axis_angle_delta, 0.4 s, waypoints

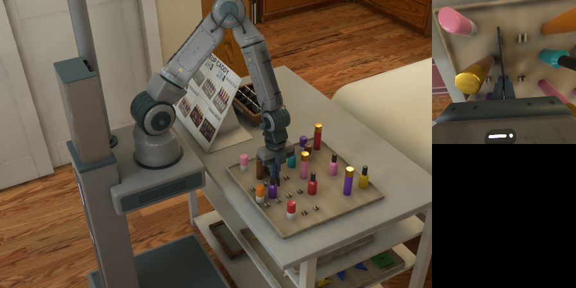R 405 -181 35, -1 0 -100, 100 0 -1, 3. Camera -311 -1344 1161, 33 74 -59, 90 -44 -5

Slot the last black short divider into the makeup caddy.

position: 1.7 2.0 10.0; rotation: 0.00 0.00 1.00 10.6; gripper: 0.0
